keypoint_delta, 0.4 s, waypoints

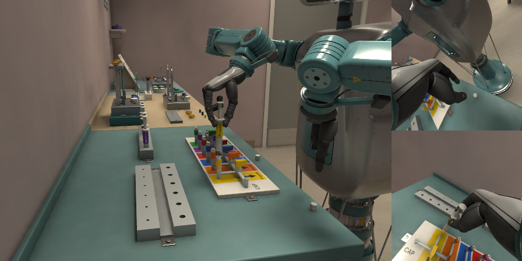R 58 176 726, 0 96 -28, -98 -6 -19, 3, tips 16 35 124, 17 59 125, 6 45 62. L 248 223 588, 0 100 0, -32 0 -95, 16, tips 15 -25 125, 16 -69 125, 6 -43 74. Base. Camera 335, 0 26 96, 100 0 0

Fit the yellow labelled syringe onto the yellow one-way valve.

R501511499495500500503500501t502518494i502482493m500500500 L500500500498500496501500504t500500500i500501499m500500500 B500500500
